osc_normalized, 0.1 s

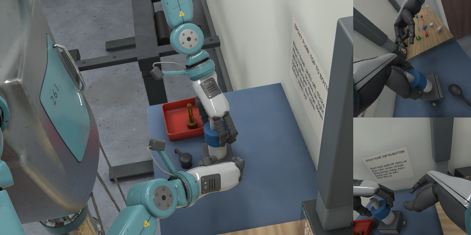R 409 -106 171, 22 79 -57, 96 -27 0, 16, tips 16 25 125, 15 68 125, 6 44 74. L 408 16 128, 0 0 -100, -42 91 0, 58, tips 15 -10 124, 21 -83 125, 4 -83 125. Camera 337 -719 955, -1 70 -72, 98 -12 -13

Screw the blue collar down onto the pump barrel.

[0.000, 0.000, 0.000, 0.000, 0.000, 0.000, 0.66, 0.000, 0.000, 0.000, 0.000, 0.000, 0.000, 0.000, 0.000, 0.000, 0.002, -0.001, 0.002, -0.005, 0.004, 0.300, -0.21, 0.000, 0.000, 0.000, 0.000, 0.000, 0.000, 0.000, 0.000, 0.000]
